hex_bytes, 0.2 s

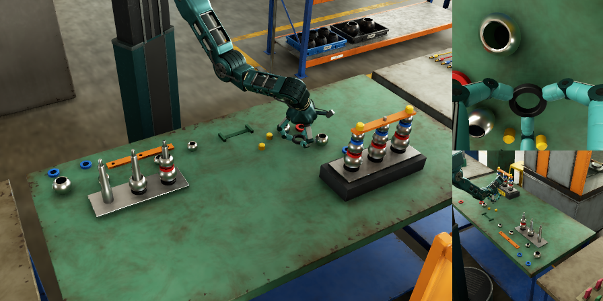R 244 959 1278, 0 100 0, -63 0 -78, 40, tips 0 -28 137, 25 15 136, -24 14 136. Base. Camera 1806, 0 62 79, 100 0 0

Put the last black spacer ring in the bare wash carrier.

80790A6487E77EC8D9D3E800800800800800800800800800800800800
